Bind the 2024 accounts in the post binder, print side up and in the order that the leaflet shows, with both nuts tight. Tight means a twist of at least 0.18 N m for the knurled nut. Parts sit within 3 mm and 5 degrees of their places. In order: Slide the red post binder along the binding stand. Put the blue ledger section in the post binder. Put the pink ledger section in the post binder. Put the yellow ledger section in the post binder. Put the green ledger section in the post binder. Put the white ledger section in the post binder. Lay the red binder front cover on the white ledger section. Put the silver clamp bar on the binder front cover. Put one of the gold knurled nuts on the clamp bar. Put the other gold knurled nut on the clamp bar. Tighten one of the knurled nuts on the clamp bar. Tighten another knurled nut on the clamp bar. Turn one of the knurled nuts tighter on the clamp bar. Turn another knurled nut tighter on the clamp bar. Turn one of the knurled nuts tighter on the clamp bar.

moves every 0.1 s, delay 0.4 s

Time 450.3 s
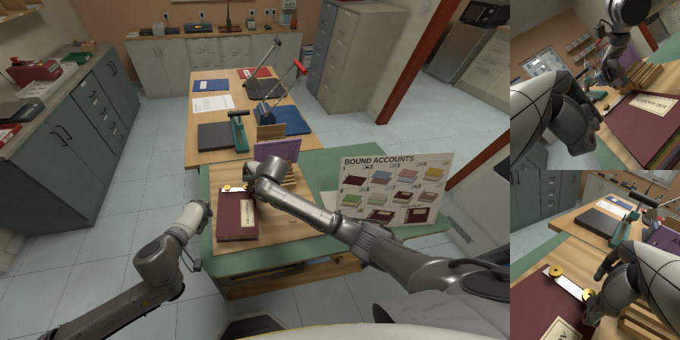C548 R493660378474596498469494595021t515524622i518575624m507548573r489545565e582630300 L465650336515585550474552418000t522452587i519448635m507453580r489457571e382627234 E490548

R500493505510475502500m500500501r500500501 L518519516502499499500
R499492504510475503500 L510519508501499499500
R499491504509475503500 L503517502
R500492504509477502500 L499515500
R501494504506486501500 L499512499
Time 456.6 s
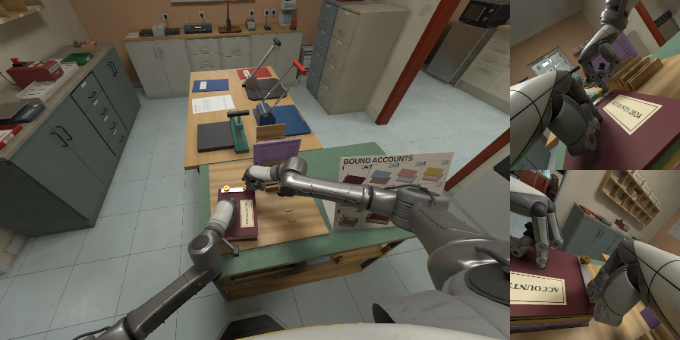C548 R495665374467594505414467539000t522547587i520544632m506547581r489543571e603607314 L482669352514581556480558421000t522452587i519448634m507453580r489457571e410642240 E490548

R498499516i498512504 Li501514494
R502500515i498509503 Li501513494
R506500511i499507502 Li502513494
R507499508i500501500
R508498506i501495499
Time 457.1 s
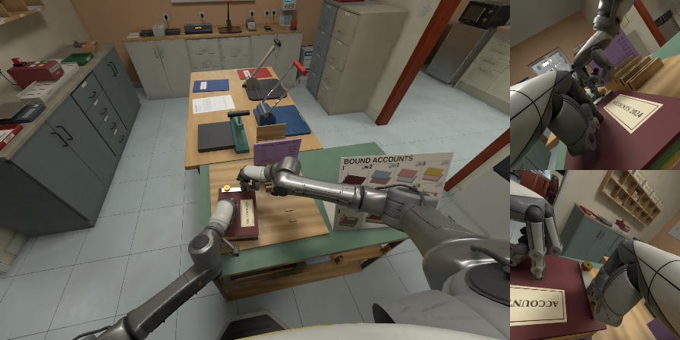C548 R490665375466594505414467539000t522547587i519549633m506547581r489543571e599609317 L482669352514581556480558421000t522452587i520447635m507453580r489457571e410642241 E490548

R509499503i501493498 Li497513494
R511499499 Li495511494
R511500496i500498500 Li498512494
R507500493 Li502510495
R503500490i500497499 Li503511495
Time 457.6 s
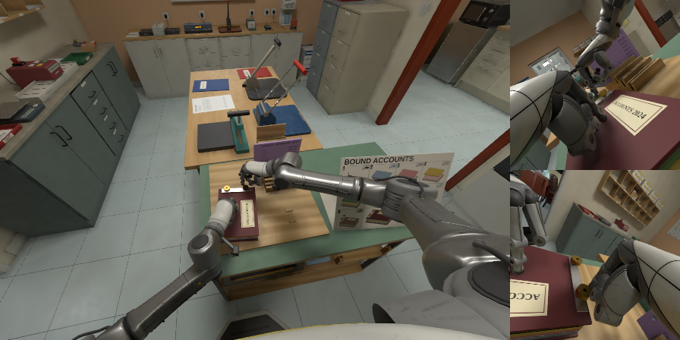C548 R492665381466594505414467539000t522547587i518556636m506547581r489543571e599604319 L482668352515581556481558421000t522452587i527451634m507453580r489457571e410642240 E490548

R501500488
R498499485i500498499
R493500484 Li502509496
R488500486i500501500 Li502508496
R487499492i499504502 Li501507496
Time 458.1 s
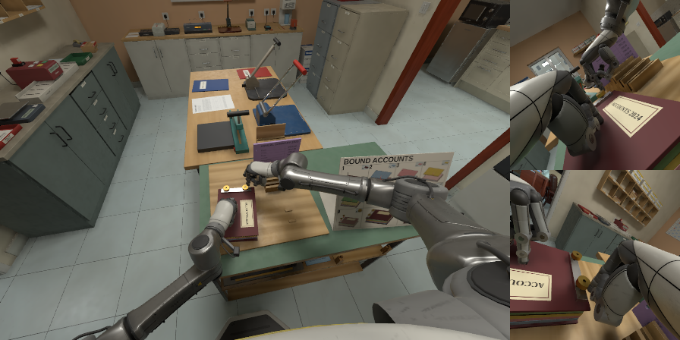C548 R496665380466594506414467539000t522547587i518553635m506547581r489543571e603604317 L483668352515581556480558421000t522452587i519453633m507453580r489457571e410642240 E490548

R487500496i499506502
R486500500i499508503 Li501508496
R487500503i498510504
R489499508i498512505
R492499512i498511504
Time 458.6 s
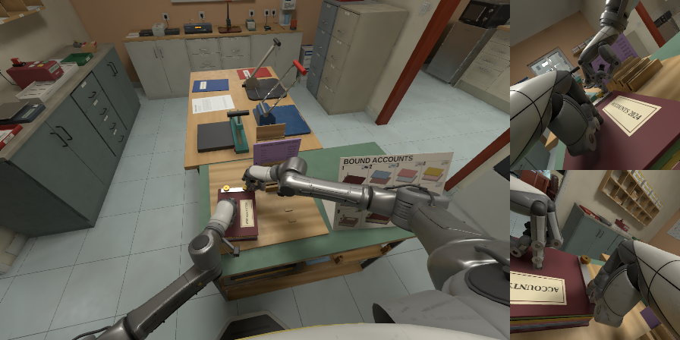C548 R495665375466594505414467539000t522546587i520545632m506547581r489543571e603607314 L482669352515581556480558421000t522452587i519452633m507453580r489457571e410642240 E490548

R497499515i498512504 Li502510496
R502499517i498510503
R505500513i499506502 Li502511495
R508499509i499504501
R509499505i500497499
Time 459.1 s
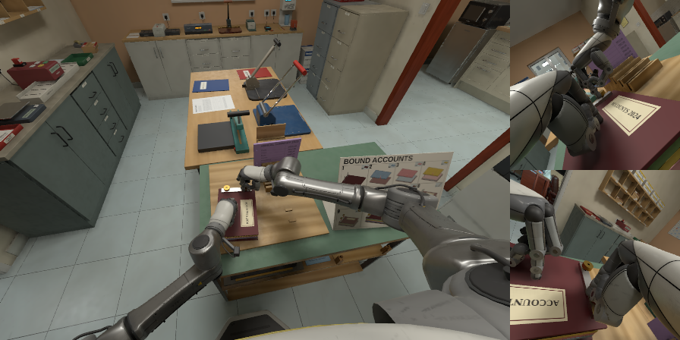C548 R489665376466594505414467538000t522547587i519548633m506547581r489543571e599609317 L483669352515581556480558421000t522452587i519451633m507453580r489457571e410642241 E490548

R509499503i501494498
R509500500
R509500496i500500501
R508500492
R505499490i500499500 Li500509495
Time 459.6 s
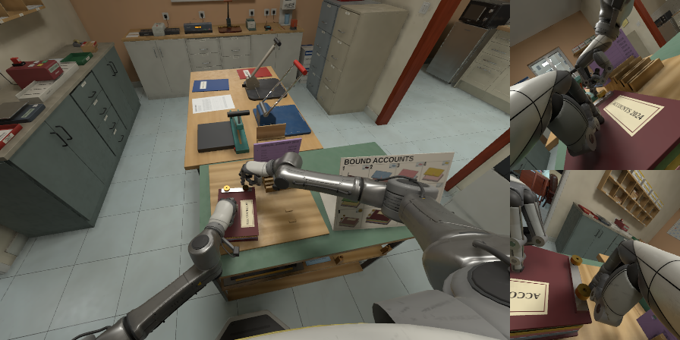C548 R492665381466594505414467539000t522547587i518557636m506547581r489543571e599604319 L482668352515581556480558421000t522452587i521452633m507453580r489457571e410642240 E490548

R502500488i501494498 Li500510495
R498500485i501493498
R494499483i501492498
R488500482i501495498
R483500483i501493498
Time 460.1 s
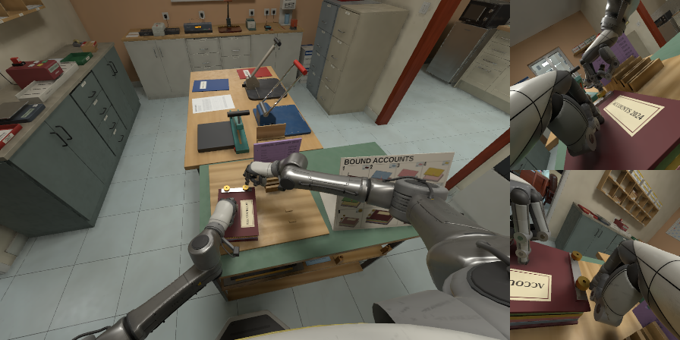C548 R496665380466594506414467539000t522547587i517559637m506547581r489543571e603604317 L482668352515581556480558421000t522452587i521452633m507453580r489457571e410642240 E490548

R484499493i500501500 Li500510495
R485499500i500503501 Li499510495
R488500505i499504502 Li501511495
R491500508i498508504 Li503512495
R493499511i498509504 Li503511495
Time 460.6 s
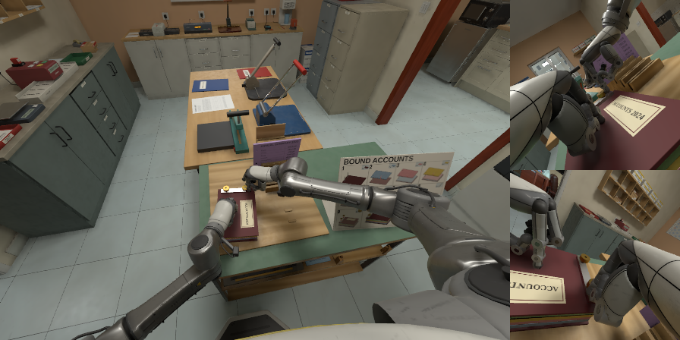C548 R495665374467594505414467539000t522547587i520545632m506547581r489543571e603608314 L482668352514581556480558421000t522452587i522452633m507453580r489457571e409642240 E490548

R497499515i498509504 Li502509495
R500499519i498509504 Li502510495
R506499518i499507502 Li503511495
R510500513i499506502
R509499506 Li502509496
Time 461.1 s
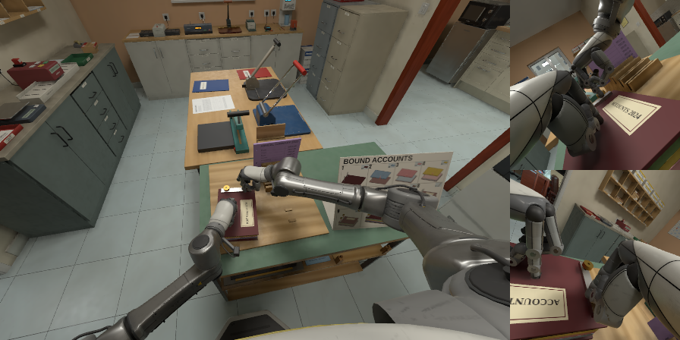C548 R489665375466594504414467539000t522546587i521540630m506547581r489543571e599609317 L482669352514581556480558421000t522453587i519452633m507453580r489457571e410642241 E490548

Li502508496
Ri500497499 Li501508496
Li501507497
Li499506497
Ri500498499 Li495503498
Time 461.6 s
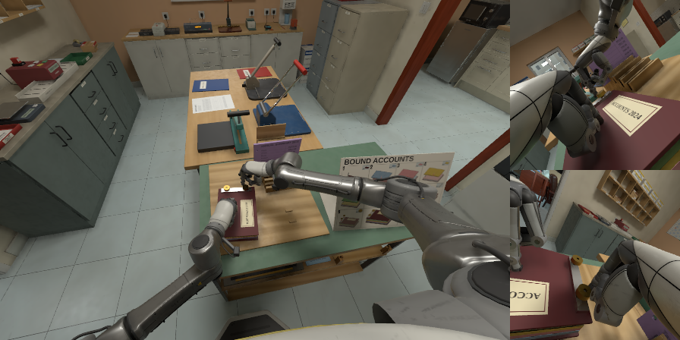C548 R491665381466594505414467539000t522547587i518557636m506547581r489543571e598605319 L482669352515582556480558421000t522454587i519453633m507453580r489457571e410642240 E490548

Ri500499500 Li500505498
R500500499i501496499 Li500505498
Li499503499
hold
Ri501495498
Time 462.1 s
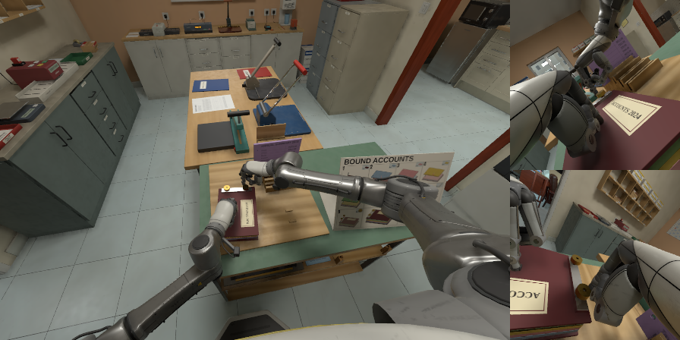C548 R492665381466594505414467539000t522547587i518555635m506547581r489543571e599605319 L483669352515582556480558421000t522454587i519453633m507453580r489457571e410642240 E490548

Ri501494498
R501500499 Li498503499
R504500499i500496499
R508500499i501494498e506492503 Li498502499
R511500497i501492497e509493501 Li497501499
R511500494 Li497501499
R507500489
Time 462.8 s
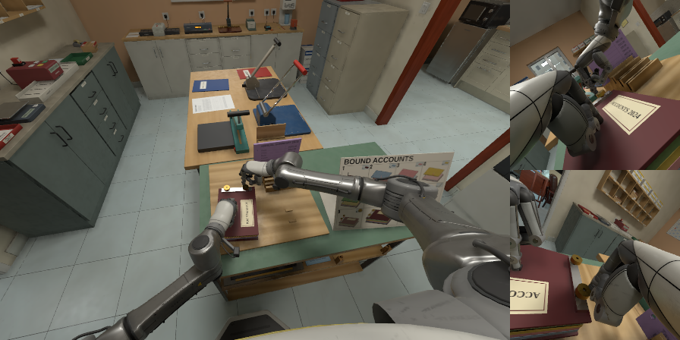C548 R492665381466594505414467539000t522547587i519554635m506547581r489543571e599605320 L483669351515582556480558421000t522453587i519451633m507453580r489457571e410642240 E490548

R503499487i501496498 Li498503499
R499499486i500496499
R495499486
R492500488 Li497500500
R491501492i499505502 Li497499500
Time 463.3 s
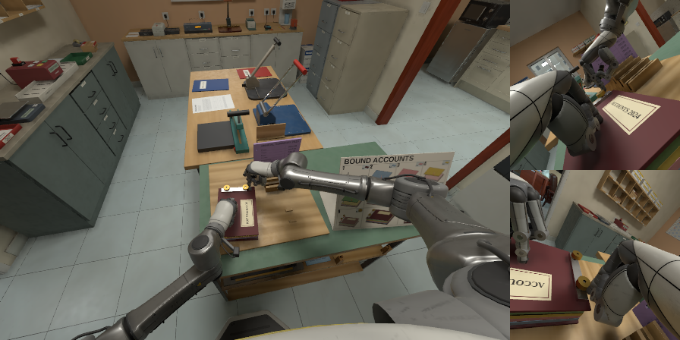C548 R496665380467594506414467539000t522547587i519548633m506547581r489543571e603603318 L482668351515582556480558421000t522452587i519450634m507453580r489457571e409642240 E490548

R490500496i499507503
R489499498
R488499501i499506502
R490500505i499507503 Li496499500
R493500509i499506502
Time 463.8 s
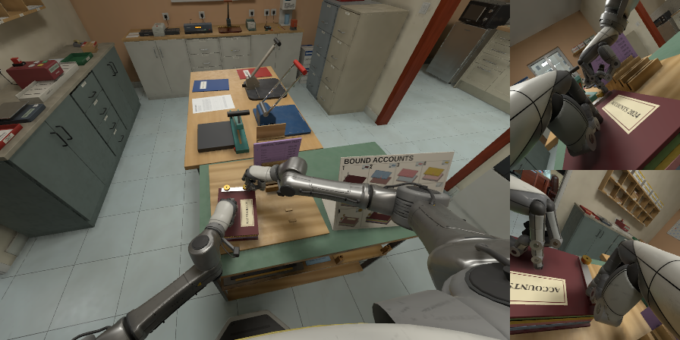C548 R495665375466594505414467539000t522547587i520544632m506547581r489543571e604607315 L483669352515582556480558421000t522452587i519450634m507453580r489457571e410642240 E490548

R495499512i499506502
R499499514i498507502
R504500514i498507502
R508500512
R510500509i499504501 Li496499500
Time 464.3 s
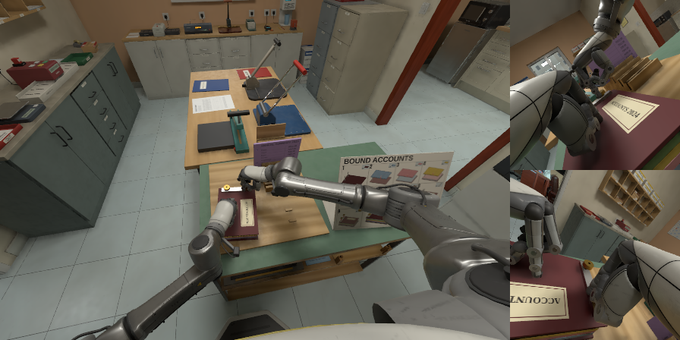C548 R490665375466594505414467539000t522547587i520547633m506547581r489543571e600608317 L483669352515582556480558421000t522452587i519449634m507453580r489457571e410642241 E490548

R511499505i499501500
R511499502i500499500
R510500498i500498500
R509500494i500497499
R506500491i500497499 Li496498500
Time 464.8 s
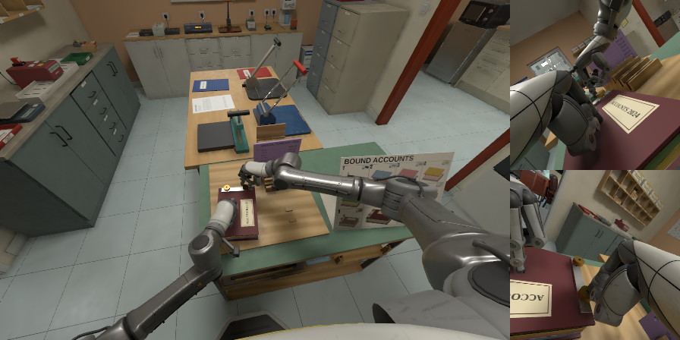C548 R491665381466594505414467539000t522547587i518557636m506547581r489543571e599604320 L483669351515582556480558421000t522452587i519449634m507453580r489457571e410642240 E490548

R504500488
R500500485i501495499
R495500483i501495498 Li497500500
R489500483i500496499 Li497499500
R487501488
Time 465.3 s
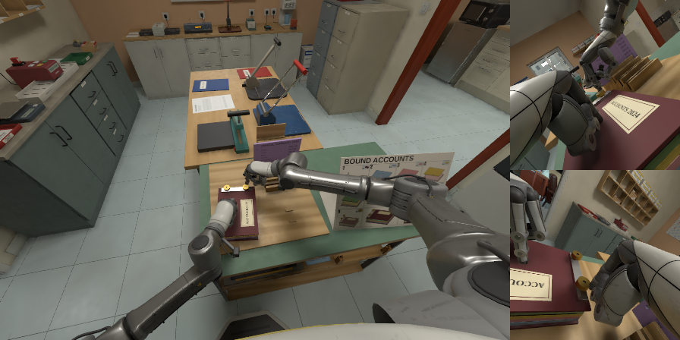C548 R496665380466594506414467539000t522547587i517559636m506547581r489543571e603603318 L483669351515582556480558421000t522452587i519449634m507453580r489457571e410642240 E490548

R487500495i499502501
R488500498i499505502
R489500502 Li498502499
R489500505 Li498502499
R489499507i499506502
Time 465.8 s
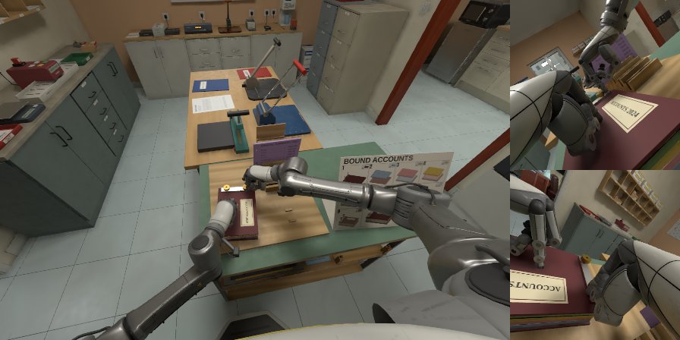C548 R495665375466594505414467539000t522547587i520546632m506547581r489543571e604607315 L482669352515582556480558421000t522452587i518447635m507453580r489457571e410642240 E490548

R489498507i498507502 Li498503499
R491490506i499506502 Li498504498
R493483504
R488483505i500502501
R481488507 Li497500499
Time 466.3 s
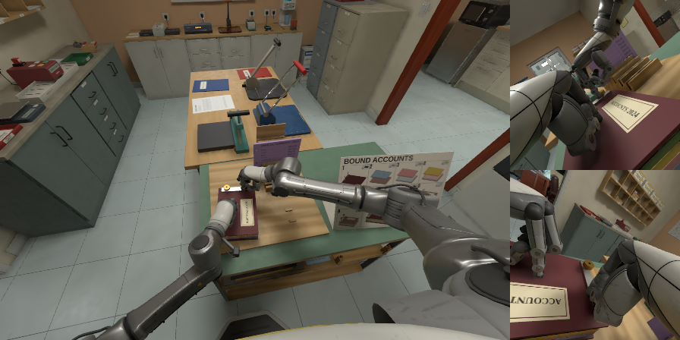C548 R490665375466594505414467539000t522547587i519547633m506547581r489543571e599609316 L482669352515582556480558421000t522452587i518447635m507453580r489457571e410642241 E490548

R475493508i500499500
R474496509i500499500 Li497500500
R473497509 Li500508497
R475497508 Li500509497
R484498505 Li501510496
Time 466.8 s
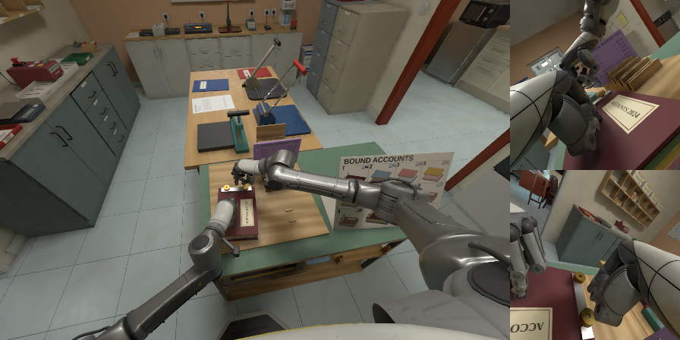C548 R483659378466594505414467538000t522547587i519553635m506547581r489543571e594607320 L482669352515581556480558421000t522452587i518447634m507453580r489457571e410642240 E490548

Li500507497
Li501509496
hold
R500501499
R500507499 Li502512495
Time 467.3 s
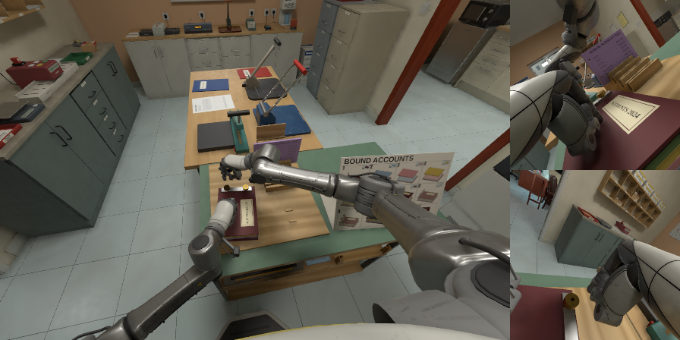C548 R471657383466594505414467538000t522547587i519552634m506547581r489543571e583608324 L483668352515581556480558421000t522452587i519449634m507453580r489457571e410642240 E490548

R500514500 Li502511495
R500516500
R500514500 Li502512495
R500508499 Li502511495
Li502511495
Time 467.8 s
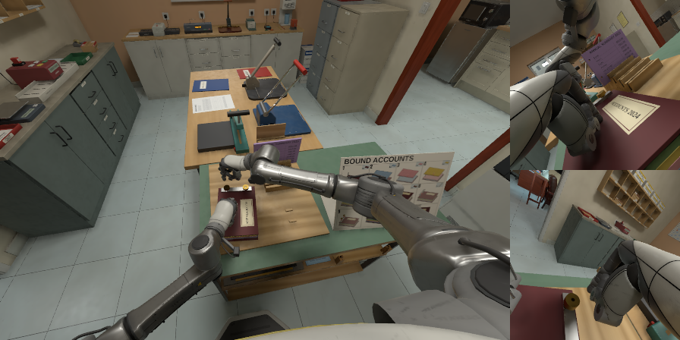C548 R471659383466594505414467538000t522547587i519552634m506547581r489543571e583608324 L483668352515581556480558421000t522452587i519449634m507453580r489457571e410642240 E490548

Li502512495
hold
hold
R507499497
R514499495
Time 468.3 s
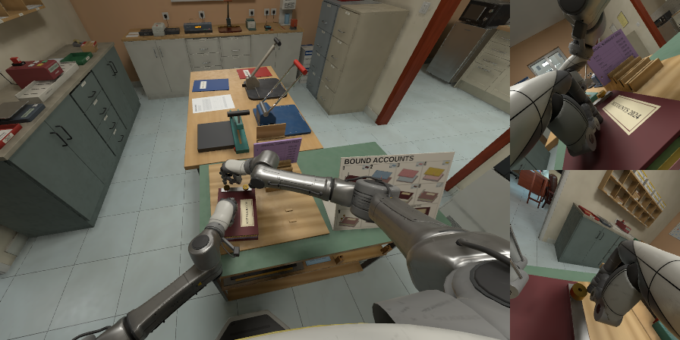C548 R471664383466594505414467538000t522547587i519552634m506547581r489543571e581610323 L483668352515581556480558421000t522452587i519450634m507453580r489457571e410642240 E490548

R514499492
R510499489 Li498510495
R506500488
R503500487i500498499 Li498509495
R499500485 Li499508496
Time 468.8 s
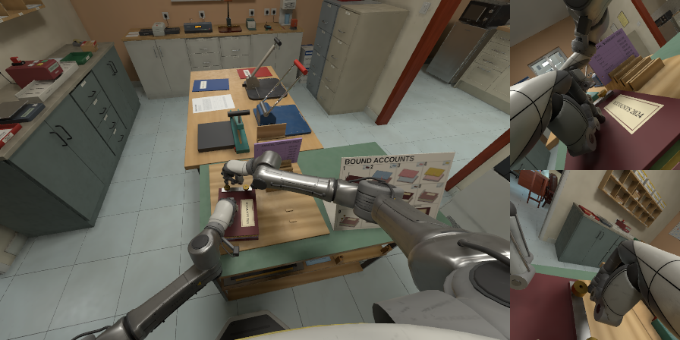C548 R474664381466594505414467539000t522547587i519552634m506547581r489543571e584610322 L482668352515581556481558421000t522453587i523451634m507453580r489457571e410642240 E490548

R494500484i500497499 Li501509496
R489500484i500501501
R487500489i499503501
R487500494 Li499509496
R487500498i499506502 Li499509496
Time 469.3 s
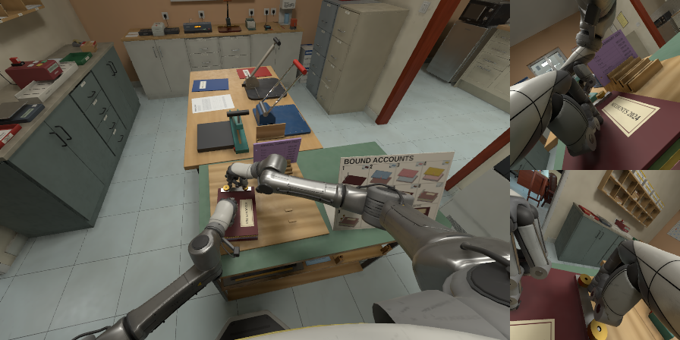C548 R477664377467594506414467539000t522547587i518552634m506547581r489543571e588612318 L482668351515581556480558421000t522452587i519452633m507453580r489457571e409642239 E490548

R488499502i499508503 Li500508496
R489499506
R491499510i498509503
R495499513i498508503 Li502511495
R500499514i498508502
